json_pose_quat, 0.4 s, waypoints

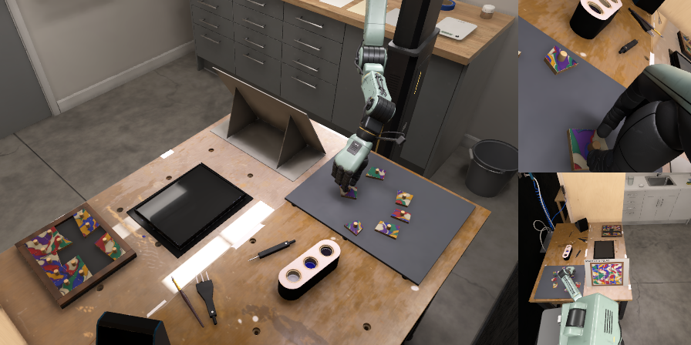R -211 658 46, 0 0 -100, 21 98 0, 8, tips 19 36 149, 21 74 150, 8 53 89, -13 49 79. Base. Camera -539 1608 1027, 42 -58 -69, -81 -59 0
{"arm": {"position": [-0.211, 0.658, 0.046], "rotation": [0.001, -0.104, -0.995, 0.002], "gripper": 0.008, "thumb": [0.019, 0.036, 0.149], "index": [0.021, 0.074, 0.150], "middle": [0.008, 0.053, 0.089], "ring": [-0.013, 0.049, 0.079]}, "base": [0.000, 0.000, 0.000]}

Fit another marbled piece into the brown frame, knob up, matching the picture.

{"arm": {"position": [-0.211, 0.657, 0.038], "rotation": [0.001, -0.104, -0.995, 0.001], "gripper": 0.000, "thumb": [0.020, 0.043, 0.149], "index": [0.022, 0.064, 0.151]}}
